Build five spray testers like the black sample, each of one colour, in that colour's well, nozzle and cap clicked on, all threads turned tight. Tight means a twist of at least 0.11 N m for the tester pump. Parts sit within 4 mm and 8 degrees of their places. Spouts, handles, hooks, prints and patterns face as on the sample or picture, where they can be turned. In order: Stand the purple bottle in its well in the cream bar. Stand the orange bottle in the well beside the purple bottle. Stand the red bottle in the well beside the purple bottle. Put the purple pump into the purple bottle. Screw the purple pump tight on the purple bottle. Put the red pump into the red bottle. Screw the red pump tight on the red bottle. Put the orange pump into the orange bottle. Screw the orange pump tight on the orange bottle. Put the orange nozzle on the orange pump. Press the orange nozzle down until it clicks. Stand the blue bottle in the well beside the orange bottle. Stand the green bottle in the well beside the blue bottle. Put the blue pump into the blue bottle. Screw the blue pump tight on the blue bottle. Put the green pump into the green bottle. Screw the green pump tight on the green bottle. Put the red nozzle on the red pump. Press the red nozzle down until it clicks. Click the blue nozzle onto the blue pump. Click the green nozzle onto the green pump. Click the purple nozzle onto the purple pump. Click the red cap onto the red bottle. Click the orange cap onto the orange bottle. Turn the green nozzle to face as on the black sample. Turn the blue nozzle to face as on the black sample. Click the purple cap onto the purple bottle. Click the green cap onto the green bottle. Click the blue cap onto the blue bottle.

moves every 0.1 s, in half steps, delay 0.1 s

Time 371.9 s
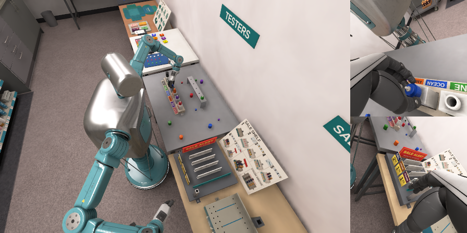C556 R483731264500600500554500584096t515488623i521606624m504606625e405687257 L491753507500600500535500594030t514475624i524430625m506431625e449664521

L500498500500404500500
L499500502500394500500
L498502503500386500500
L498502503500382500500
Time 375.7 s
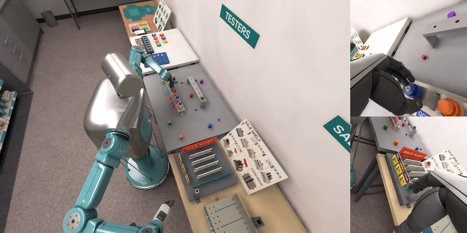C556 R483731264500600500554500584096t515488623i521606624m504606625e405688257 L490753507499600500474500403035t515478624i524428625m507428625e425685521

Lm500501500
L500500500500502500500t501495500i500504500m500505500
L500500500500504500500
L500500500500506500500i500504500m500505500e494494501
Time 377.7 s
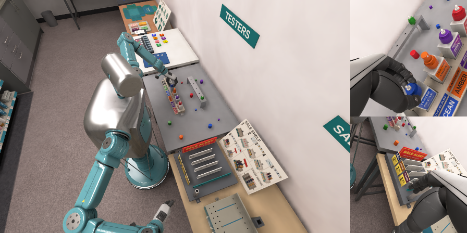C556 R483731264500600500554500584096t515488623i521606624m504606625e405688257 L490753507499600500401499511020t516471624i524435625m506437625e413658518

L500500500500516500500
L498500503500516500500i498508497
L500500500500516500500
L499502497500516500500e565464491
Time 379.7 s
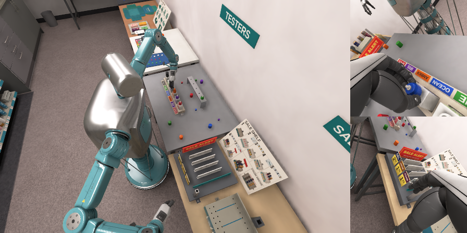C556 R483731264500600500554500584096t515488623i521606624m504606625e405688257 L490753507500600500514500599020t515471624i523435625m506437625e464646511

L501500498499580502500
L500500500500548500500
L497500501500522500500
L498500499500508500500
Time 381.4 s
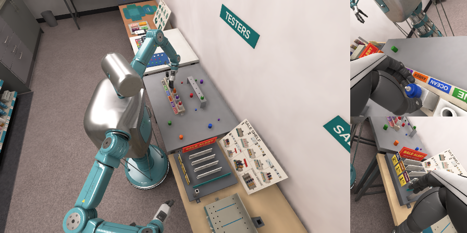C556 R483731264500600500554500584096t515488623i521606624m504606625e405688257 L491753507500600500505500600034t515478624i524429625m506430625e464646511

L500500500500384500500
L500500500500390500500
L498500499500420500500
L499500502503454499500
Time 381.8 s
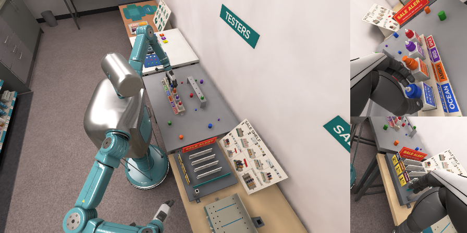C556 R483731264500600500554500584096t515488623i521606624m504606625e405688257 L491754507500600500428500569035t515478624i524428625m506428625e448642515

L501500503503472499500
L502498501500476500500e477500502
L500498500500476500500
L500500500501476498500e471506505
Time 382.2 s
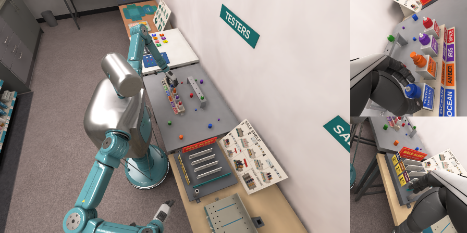C556 R483731264500600500554500584096t515488623i521606624m504606625e405688257 L490753507499600500411499546035t515478624i524428625m506428625e440642516

L502500501501476498500
L501500503500476500500
L500500500500476500500
L498500499500476500500
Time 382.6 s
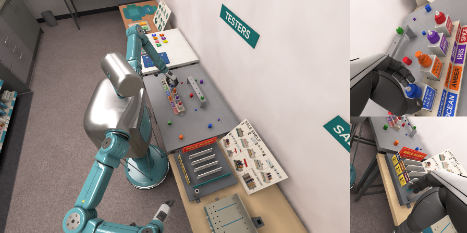C556 R483731264500600500554500584096t515488623i521606624m504606625e405687257 L491753507500600500404500529035t515478624i524428625m506428625e432644517

L499498497500478500500e417558505
L503498499500480500500
L503500499500480500500
L503500499500480500500
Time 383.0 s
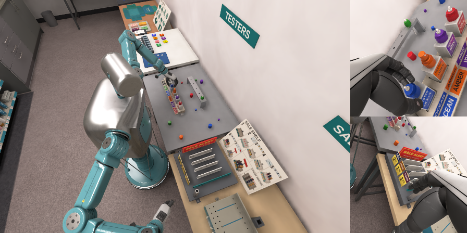C556 R483731264500600500554500584096t515488623i521606624m504606625e405688257 L490754507499600500401499513035t515478624i524428625m506428625e416655518

L502498501501480498500
L502498501501478498500e481524497
L500500500500478500500
L500500500500480500500
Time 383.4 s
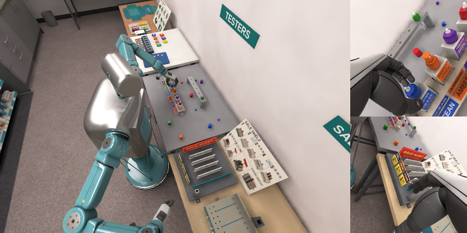C556 R483731264500600500554500584096t515488623i521606624m504606625e405688257 L490753507500600500400500498035t515478624i524428625m506428625e410662518

L500500500500480500500
L500500500500480500500
L500500500500466500500
L500500500500428500500
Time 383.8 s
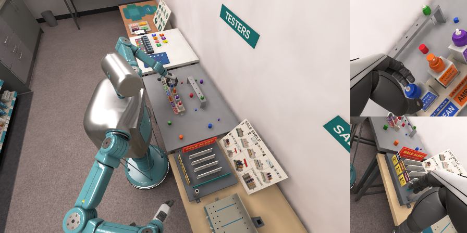C556 R483731264500600500554500584096t515488623i521606624m504606625e405688257 L490754507499600500402500482035t515478624i524428625m506428625e407666517

L501500498500396500500
L503498499501384498500
L502498501503390499500e611516530
L502498501502412501500
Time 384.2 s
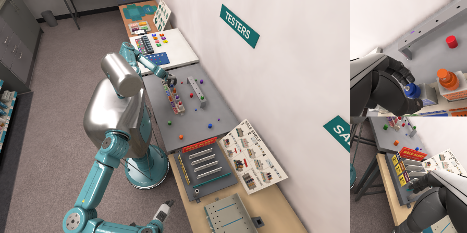C556 R483731264500600500554500584096t515488623i521606624m504606625e405688257 L490754507500600499433499425035t515479624i524428625m506428625e413677520

L500500500502440501500
L498500499502470501500
hold
hold
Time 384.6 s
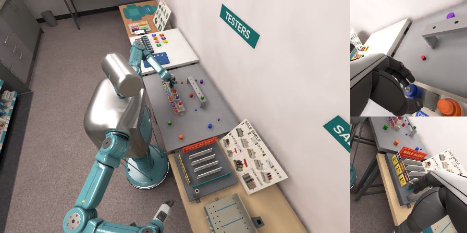C556 R483731264500600500554500584096t515488623i521606624m504606625e405688257 L491753507500600501474501403035t515479624i524428625m506428625e430677522

hold
hold
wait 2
Le492512497
Le488518497
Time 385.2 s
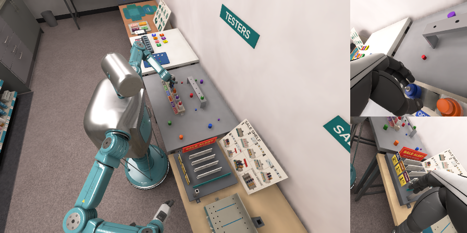C556 R483731264500600500554500584096t515488623i521606624m504606625e405688257 L490753507500600501474501403035t515479624i524428625m506428625e430677522

Le486524496
Le486524496
Le486524496
L502500501e484526495
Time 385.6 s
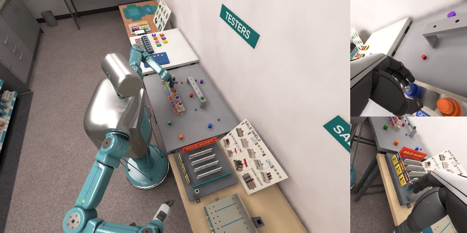C556 R483731264500600500554500584096t515488623i521606624m504606625e405688257 L490753507500600501475501403035t515479624i524428625m506428625e427681522

Le486522496
hold
hold
hold
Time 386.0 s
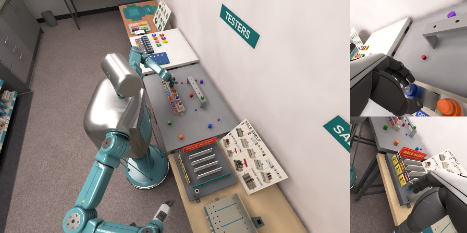C556 R483731264500600500554500584096t515488623i521606624m504606625e405688257 L491753507500600501474501403035t515479624i524428625m506428625e425685521

L500500500500502500500t500495500i500503500m500505499
L500500500500504500500m500505499
L500500500500506500500t500495500i500504500m500505500e496496500
L500500500500508500500t500496500i500503500m500504500e497490501
L500500500500508500500t500496500i500503500m500504500e494490501
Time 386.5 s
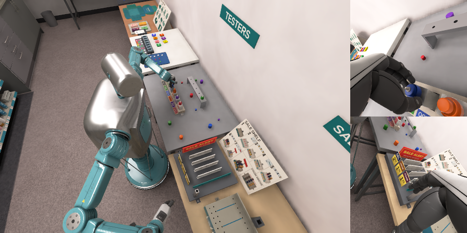C556 R483731264500600500554500584096t515488623i521606624m504606625e405688257 L491753507500600501472501404027t516474624i524431625m506433625e424685521

L500500500500510500500i500503500m500505500e490492501
L500500500500522500500t499501500i500503500m500499500e479488499
L498502499499538502500i500503501m500499500e462482497
L500502500497568501500i500504501e433468491
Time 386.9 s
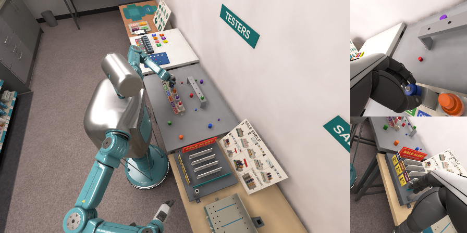C556 R483731264500600500554500584096t515488623i521606624m504606625e405688257 L491753507500600501462500407023t516473625i524435625m506436625e422683521

L500502500498598499500t500496500i499500500m500502500
L497500501500612500500t501490498i499503499m500505499
L497500501500608500500t501484495i499505497m500508497
L502500501498582499500t501484495i499508497m500508497
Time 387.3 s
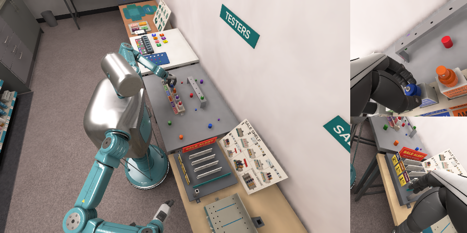C556 R483731264500600500554500584096t515488623i521606624m504606625e405688257 L490754507499600500415499448022t516472625i523435626m506436625e407675518

L502500501499556497500t500484495i499509497m500509496
L500500500499542497500
L500500500500538500500t500487496i499508498m499508497
L500500500499538502500t500489498i499506499m499506498
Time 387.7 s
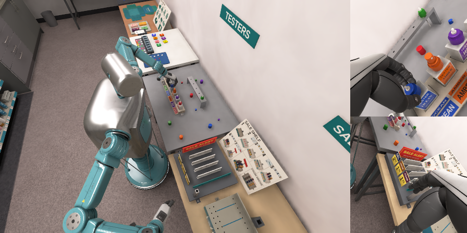C556 R483731264500600500554500584096t515488623i521606624m504606625e405688257 L490754507500600501400500490019t516470624i524436625m507436625e408664517

L500500500499532502500
L500500500500524500500t500489497
L499500502501518498500
L498500503500516500500
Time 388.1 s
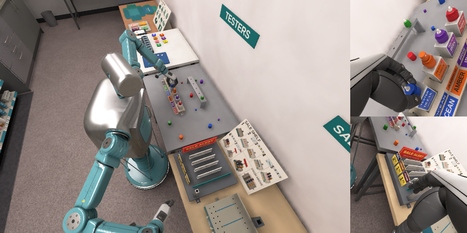C556 R483731264500600500554500584096t515488623i521606624m504606625e405688257 L491754507499600500401499517020t516471624i524436625m506436625e419652518

L499500502500516500500e577450490
L501502498500516500500
L499502497500516500500
L497500501499516502500
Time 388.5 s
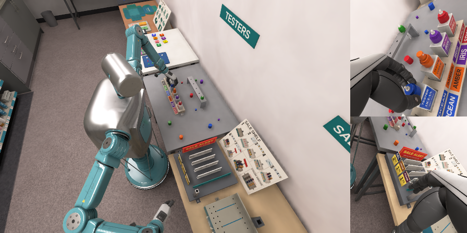C556 R483731264500600500554500584096t515488623i521606624m504606625e405688257 L491754507500600500404500529020t516471624i524436625m506436625e433643517

L497500501499516502500
L498502499500516500500
L500500500500516500500e513500499
L500500500500516500500
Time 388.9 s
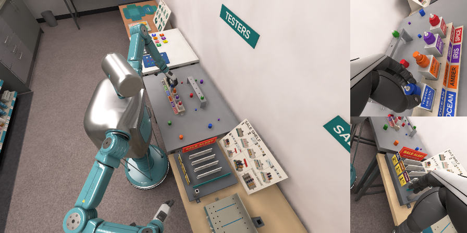C556 R483731264500600500554500584096t515488623i521606624m504606625e405688257 L491754507500600500408500540020t516471624i524436625m506436625e441641515

L500500500500516500500
L500500500500532500500
L502500501500566500500
L500500500500592500500t499489497e566514492
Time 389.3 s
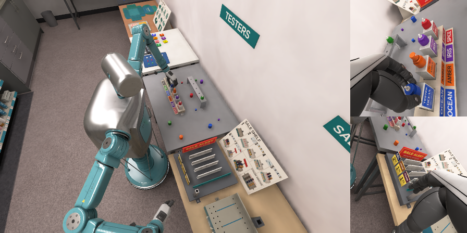C556 R483731264500600500554500584096t515488623i521606624m504606625e405688257 L491754507500600500416500554020t516471624i524436625m506436625e445641515

L498502499499606502500t499487497m500507498
L498502499500612500500t499486496i499507498m500508497
L498500499500612500500t500484495i499508497m500509496
L500500500502610501500e569520477
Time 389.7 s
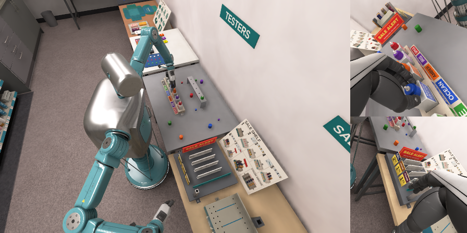C556 R483731264500600500554500584096t515488623i521606624m504606625e405688257 L491754507500600500476500597020t515471624i524436625m506436625e459645513

L500500500502606501500
L500500500499590502500i499507498
L500500500499560502500
L498500499500532500500
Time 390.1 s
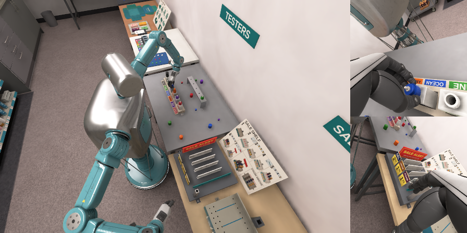C556 R483731264500600500554500584096t515488623i521606624m504606625e405688257 L491754507500600500549500587019t514471624i524437625m506437625e472648508

L498500499500514500500t501487497i499505499m500507498
Lt500489497m500506498
hold
hold
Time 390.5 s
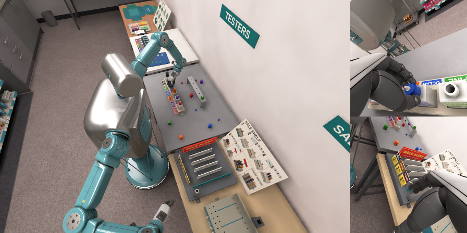C556 R483731264500600500554500584096t515488623i521606624m504606625e405688257 L490754507500600500562500578020t515471624i524436625m506436625e474648506

L500500500500496500500t500493498i500503499m500504498
L500500500500494500500t500498500i500501500m500501500
L500500500500492500500t500501500i500499500m500499500
L500498500500486500500t500501500i500498500m500499500
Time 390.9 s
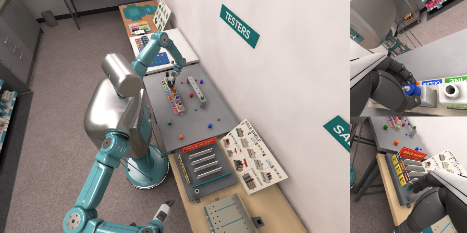C556 R483731264500600500554500584096t515488623i521606624m504606625e405688257 L490754507500600500560500580021t514472624i524436626m506436625e474648507

L500500500500470500500t500501500i500497500m500498500
L500500500500448500500t500502500i500497500m500497500e474496515
L500500500501420498500t501506500i500494500m500494500
L500498500501396498500
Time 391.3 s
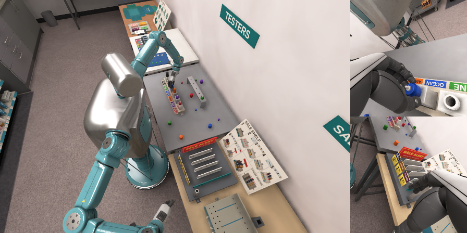C556 R483731264500600500554500584096t515488623i521606624m504606625e405688257 L491754507499600500534500594026t514474624i524433626m506433626e471648509

L500500500500386500500t501504500
L500500500498384499500t500501500e431476516
L502500501498382499500
L499500502500388500500
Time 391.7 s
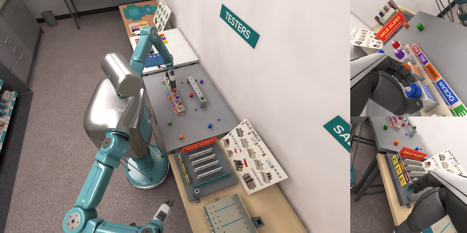C556 R483731264500600500554500584096t515488623i521606624m504606625e405688257 L491754507500600500452500588035t515479624i524428625m506428626e456644513

L497500501500422500500
L497500501500456500500
L502500501501472498500
L502500501501476498500
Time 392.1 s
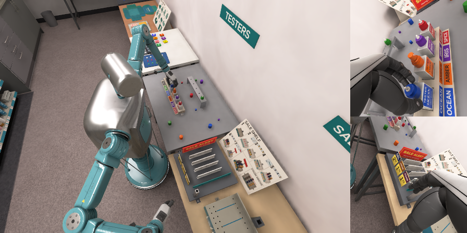C556 R483731264500600500554500584096t515488623i521606624m504606625e405688257 L490754507500600500415500552035t515478624i524428625m506428626e443642515

L500500500500476500500
L502498501500476500500
L502498501500476500500
L500500500502476501500
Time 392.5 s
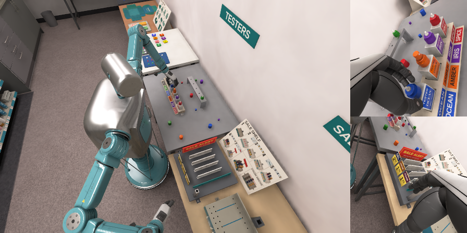C556 R483731264500600500554500584096t515488623i521606624m504606625e405688257 L491754507500600500407500536035t515478624i524428625m506428626e436643517

L499500502502474501500
L500498500500476500500
L501500498498480499500
L501500498500482500500
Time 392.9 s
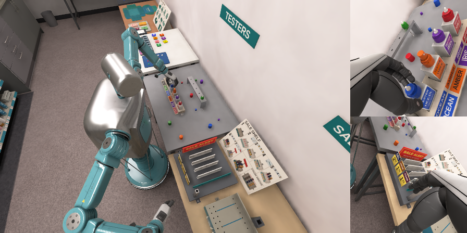C556 R483731264500600500554500584096t515488623i521606624m504606625e405688257 L490754507500600500402500519035t515478624i524428625m506428626e424649518

L501500498501480498500
L502498501501480498500
L503498499500480500500
L503498499500480500500
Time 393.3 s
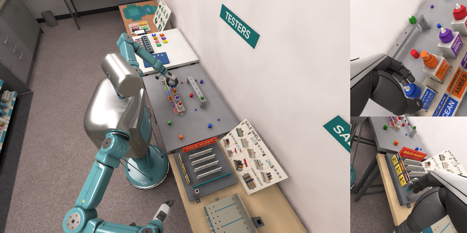C556 R483731264500600500554500584096t515488623i521606624m504606625e405688257 L490754507500600500400500504035t515478624i524428625m506428626e412659518

L502500501500480500500
L499500502500480500500e489514498
L500498500500480500500
L501498498500480500500
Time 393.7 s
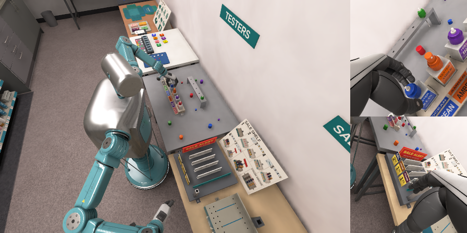C556 R483731264500600500554500584096t515488623i521606624m504606625e405688257 L490754507500600500401500489035t515478624i524428625m506428626e408664517

L502500501501478498500
L500502500500448500500
L500502500499410502500
L503498499500388500500
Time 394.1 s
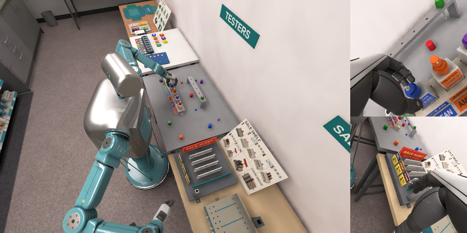C556 R483731264500600500554500584096t515488623i521606624m504606625e405688257 L490754507500600499409499459035t515478624i524428625m506428626e406670517

L502498501503384499500
L502498501503400499500e615504527
L500498500502424501500
L498500499501456503500
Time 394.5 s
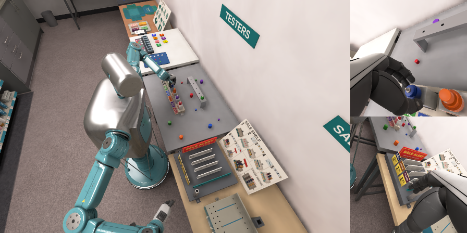C556 R483731264500600500554500584096t515488623i521606624m504606625e405688257 L491754507501600500462500407035t515478624i524428625m506428626e422677522

hold
hold
L498502499500500500500
hold
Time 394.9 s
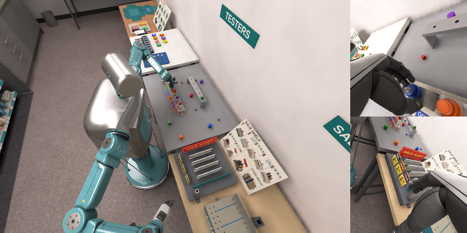C556 R483731264500600500554500584096t515488623i521606624m504606625e405688257 L491753507500600500474500403035t515478624i524428625m506428626e430677522

hold
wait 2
Le492510497
Le490518496
Le488520497
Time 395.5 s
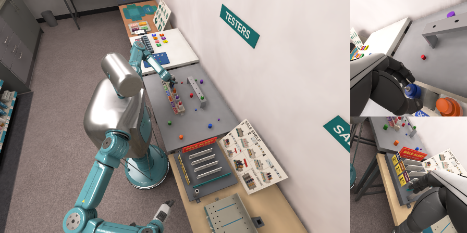C556 R483731264500600500554500584096t515488623i521606624m504606625e405688257 L491754507500600500474500403035t515478624i524428625m506428626e429678522

Le486524496
Le483524497
Le483530494
hold
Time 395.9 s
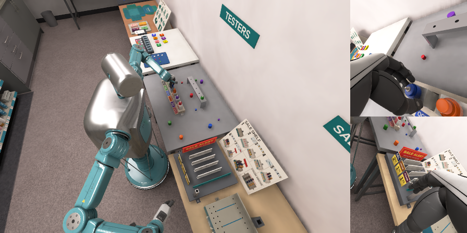C556 R483731264500600500554500584096t515488623i521606624m504606625e405688257 L491754507500600500474500403035t515478624i524428625m506428626e427682522

Le493516496
hold
hold
hold
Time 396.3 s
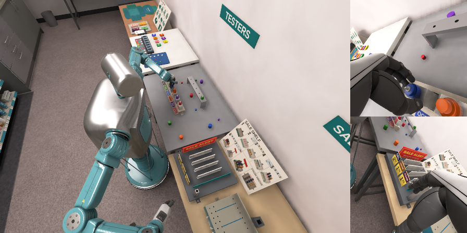C556 R483731264500600500554500584096t515488623i521606624m504606625e405688257 L491754507500600500474500403035t515478624i524428625m506428626e425686521

L500500500500502500500t500495500i500505500m500505500
L500500500500504500500t500494500m500506500e497496501
L500500500500506500500i500505500m500506500e496490502
L500500500500506500500t500495500i500506500m500506500e496490502
L500500500500508500500t500495500i500505500m500506500e494490501
